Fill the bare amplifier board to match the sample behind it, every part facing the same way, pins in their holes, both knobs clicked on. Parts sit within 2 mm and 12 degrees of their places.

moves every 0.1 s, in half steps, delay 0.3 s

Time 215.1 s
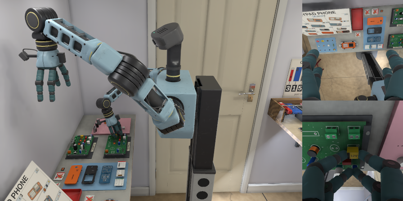C524 R446694559534594500497501600014t518485630i519515631m481506631r481494630e477614610 L419569428500600500504500600112t519566631i519434631m481434631r481566631e483551408

hold
hold
hold
Rt500509497i500485494m500486493r500513493
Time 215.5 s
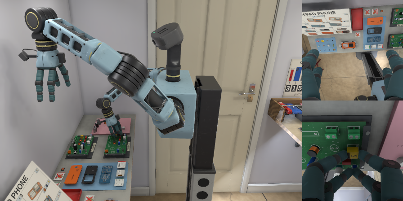C524 R445694559534594500497501600014t518485630i519516631m481506631r481494630e477614610 L419569429500600500504500600112t519566631i519434631m481434631r481566631e483551408

Ri500484494r500514493
Rt500510497
Rm500485492r500514493
hold
R504500502
R504502502
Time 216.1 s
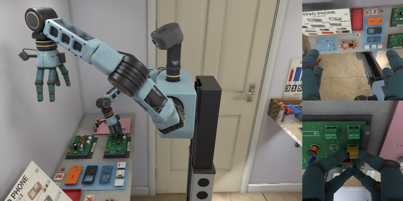C524 R446694559534594500497501600014t518486631i519515631m481505631r481494630e477614610 L419569428500600500504500600112t519566631i519434631m481434631r481566631e483551408

R502504501
R503506499
R503506499
R503506499
R502498501
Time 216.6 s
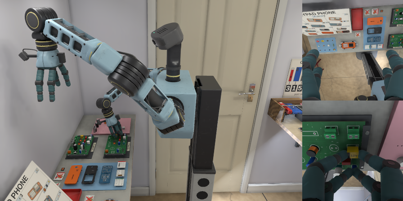C524 R446694559534594500497501600014t518486631i519516631m481505630r481494630e477614610 L419569428500600500504500600112t519566631i519434631m481434631r481566631e483551408

hold
hold
hold
hold
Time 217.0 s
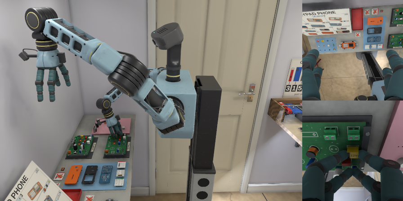C524 R446695559534594500497501600014t518486631i519515631m481505630r481494630e477614610 L419569428500600500504500600112t519566631i519434631m481434631r481566631e483551408

R503500499
Rt500508497i500486495m500488494r500512494
R503498499t500503499i500494498m500495498r500505498
Rt500499500i500501500m500501500r500499500
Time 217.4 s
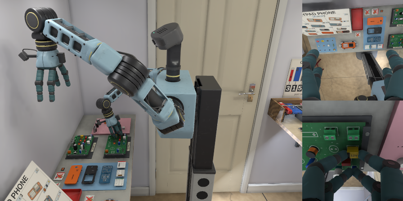C524 R446694559534594500497501600014t518486631i519516631m481505630r481494630e477614610 L419569428500600500504500600112t519566631i519434631m481434631r481566631e483551408

Rt500497500i500503500m500503500r500497500
Rt500495500i500505500m500505500r500495500
R502494501t500493500i500507500m500512500r500489500
R502488501t500496500i500504500r500489500
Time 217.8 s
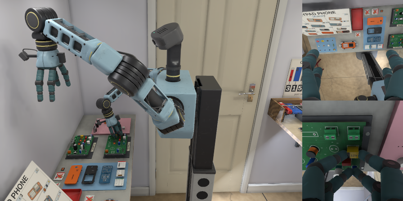C524 R446694559534594500497501600018t518484631i519517631m481507631r481492631e477614610 L419569428500600500504500600112t519566631i519434631m481434631r481566631e483551408

R504474506501500503500t501500500i500499500m500509500
R508460516t500502500i500498500
R518456542501500507500
R528458574500502511500
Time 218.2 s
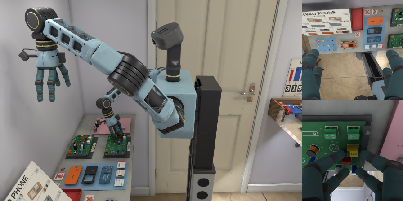C524 R446693559534594500497501600028t518478631i519522631m481517631r481483631e478614610 L419569428500600500504500600112t519566631i519434631m481434631r481566631e483551408

R538478604500500515500
R545500624501500518500r500499501
R542522619502500516500
R537536599501500513500
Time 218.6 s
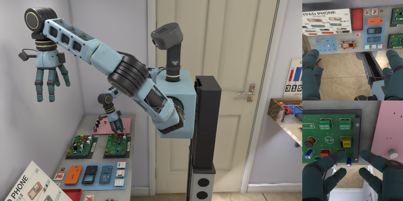C524 R448687566530595500497501600024t518480631i519520631m481520631r481480631e487610617 L419569428500600500504500600112t519566631i519434631m481434631r481566631e483551408

R527534567501500509500
R515526538
hold
R504508506
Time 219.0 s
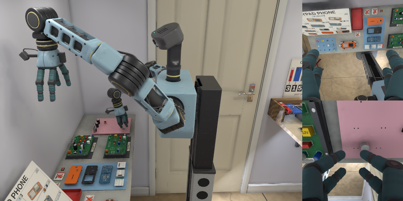C524 R454690584521598500497501600024t518480631i519520631m481520631r481479631e502609623 L419569429500600500504500600112t519566631i519434631m481434631r481566631e483551408

hold
hold
hold
R501500498
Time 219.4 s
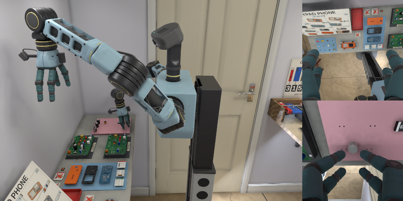C524 R455693587520598500497500600024t518480631i519520631m481520631r481479631e504609624 L419569429500600500504500600112t519566631i519434631m481434631r481566631e483551408

R501504498
R501512498
R503518499
R502518501
R502514501
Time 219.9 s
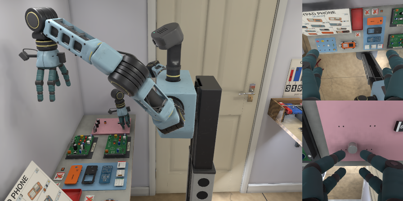C524 R455694587520598500497500600024t518480631i519520631m481520631r481479631e504609624 L419569429500600500504500600112t519566631i519434631m481434631r481566631e483551408

hold
hold
hold
R503500499
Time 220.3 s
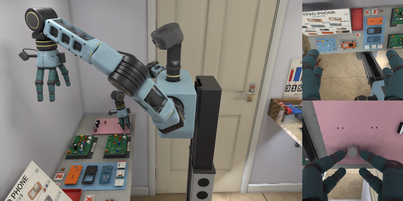C524 R455696587520598500497500600024t518480631i519520631m481520631r481479631e503610623 L419569429500600500504500600112t519566631i519434631m481434631r481566631e483551408

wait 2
R501502498t500504500i500495500m500495500r500506500
R501502498502498501500
R501502498t500504500i500495500r500506500
Rt500505500i500495500m500495500r500506500
R503500499i500495500m500495500r500506500
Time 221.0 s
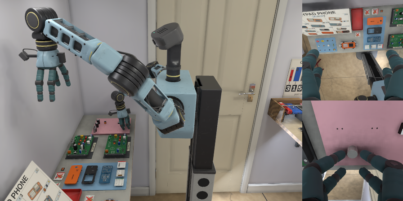C524 R455697587520598500497500600021t518482631i519519631m481518631r481482632e503610623 L419569429500600500504500600112t519566631i519434631m481434631r481566631e483551408

Rt500499500i500500499r500506500
Ri500500499m500495500r500506499
Rm500495500r500506499
Rr500505500
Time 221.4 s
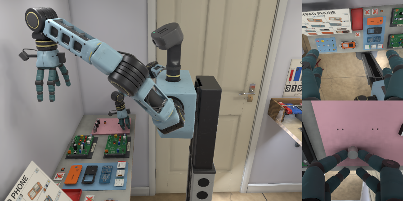C524 R455697587520598501496499600015t518485631i519516632m481512631r481489632e502610623 L419569429500600500504500600112t519566631i519434631m481434631r481566631e483551408

Rm500495500
Rt500503499i500496499m500497499r500503499
Rt500506498i500491497m500492496r500508496
Rt500509497i500487496m500489494r500511494
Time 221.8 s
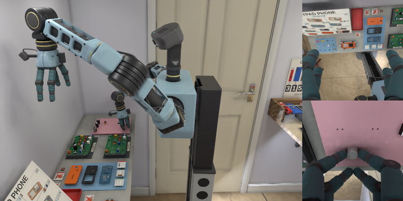C524 R455697587520598501496499600017t518483631i519516631m481508631r481494631e502610623 L419569429500600500504500600112t519566631i519434631m481434631r481566631e483551408

hold
R503496499i500489496
R503488499
R501470498
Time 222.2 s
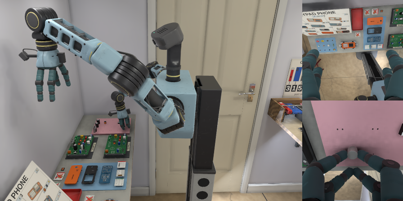C524 R455697587520598501496499600013t518485631i519514631m481507631r481495631e502610623 L419569429500600500504500600112t519566631i519434631m481434631r481566631e483551408

R503452493500498500500
R505434472500490500500
R509426445500480500500
R514432408500468500500e463488491
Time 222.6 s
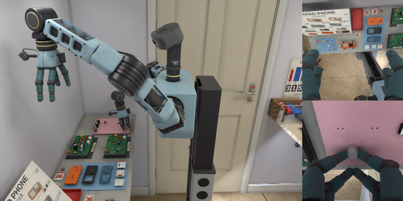C524 R455694587519598501496499600013t518485631i519514631m481507631r481495631e503609624 L419569429500600500504500600112t519566631i519434631m481434631r481566631e483551408

R518448376500458500500
R521468353501452498500
R521484342501450498500
R521502347498450499500
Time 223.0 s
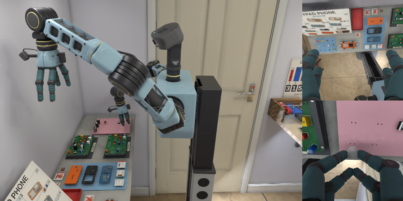C524 R456685578519598503485499599013t518485631i519514631m481507631r481495631e500608623 L419569429500600500504500600112t519566631i519434631m481434631r481566631e483551408

R519516359498454499500e383522422
R517530390498464499500e409522433
R513536425498474499500e438524446
R510532461e469520470
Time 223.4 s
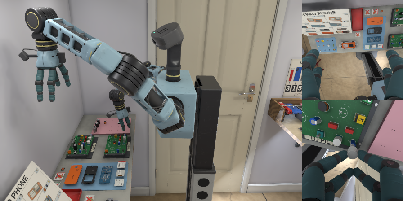C524 R458682555518598509460499592013t518485631i519514631m481507631r481495631e482610614 L419569428500600500504500600112t519566631i519434631m481434631r481566631e483551408

R505524483
hold
hold
hold
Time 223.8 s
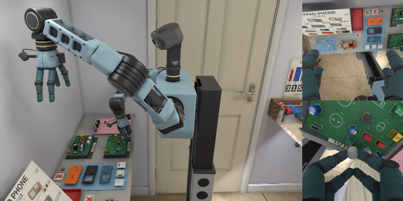C524 R460688543517598511447499585013t518485631i519514631m481507631r481495631e474613607 L419569428500600500505500600112t519566631i519434631m481434631r481566631e483551408

hold
R502500501499500502500
R504502502496500505500
R504504502495500507500
R504506502495500507500
